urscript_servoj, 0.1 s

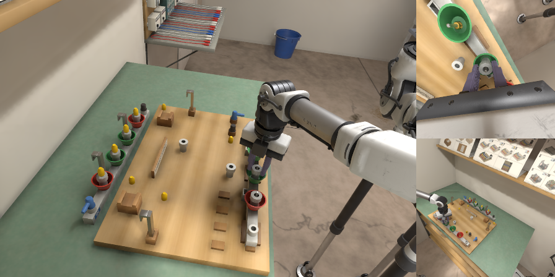R joints -80 101 96 142 88 78 50, 539 52 97, 0 0 -100, -93 36 0, 27. Torso joints 652. Base. Camera 638 628 652, 5 -77 -64, -99 -14 9
servoj([-1.3929, 1.7562, 1.6815, 2.4712, 1.5422, 1.3559, 0.8751])
rq_move(193)
set_torso([0.652])
set_base([0.000, 0.000, 0.0000])

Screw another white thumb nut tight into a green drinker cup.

servoj([-1.3940, 1.7474, 1.6791, 2.4710, 1.5457, 1.3638, 1.3640])
rq_move(213)
